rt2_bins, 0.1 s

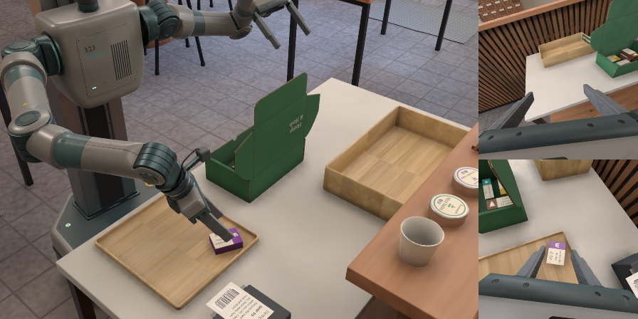R 840 -134 76, 18 49 -85, 93 -36 -1, 65. L 422 531 208, 82 0 -57, -5 -100 -7, 128. Base. Camera 1516 -673 927, -60 53 -61, 66 75 -1

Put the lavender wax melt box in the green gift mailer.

0 128 129 121 128 128 128 126 128 128 128 128 128 128 0 128 128 128
